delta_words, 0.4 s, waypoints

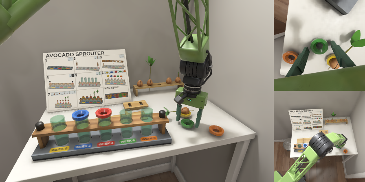R 207 382 549, 0 100 0, -81 0 58, 69. Base. Camera 402, 0 40 92, 100 1 0

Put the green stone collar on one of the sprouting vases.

R down 12 tipaway 0
